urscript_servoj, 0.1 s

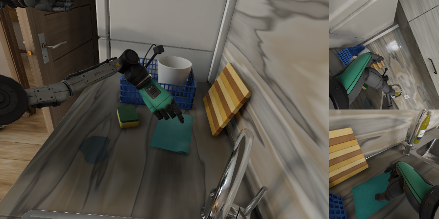R joints 52 21 -30 54 -11 -81 124, 677 -395 81, 57 -9 -82, -19 -98 -2, 52, tips 15 2 125, 15 93 126, 6 44 74, -10 41 66, -21 40 59. L joints 27 34 -15 110 -83 38 -123, 509 67 368, -6 -98 17, -99 8 8, 96, tips 15 12 123, 21 -106 124, 4 -106 125, -13 -107 122, -28 -104 102. Torso joints 376. Camera 232 -758 462, 62 56 -55, 72 -69 11
servoj([0.9024, 0.3628, -0.5187, 0.9489, -0.1872, -1.4194, 2.1667]) # right
rq_move(118) # right
set_thumb([0.015, 0.002, 0.125]) # right
set_index([0.015, 0.093, 0.126]) # right
set_middle([0.006, 0.044, 0.074]) # right
set_ring([-0.010, 0.041, 0.066]) # right
set_little([-0.021, 0.040, 0.059]) # right
servoj([0.4759, 0.5976, -0.2612, 1.9172, -1.4482, 0.6643, -2.1399]) # left
rq_move(0) # left
set_thumb([0.015, 0.012, 0.123]) # left
set_index([0.021, -0.106, 0.124]) # left
set_middle([0.004, -0.106, 0.125]) # left
set_ring([-0.013, -0.107, 0.122]) # left
set_little([-0.028, -0.104, 0.102]) # left
set_torso([0.376])

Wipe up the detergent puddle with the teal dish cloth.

servoj([0.9159, 0.3443, -0.5243, 0.8829, -0.1972, -1.3752, 2.1828]) # right
rq_move(119) # right
set_index([0.015, 0.092, 0.126]) # right
set_ring([-0.010, 0.041, 0.065]) # right
set_little([-0.021, 0.039, 0.059]) # right
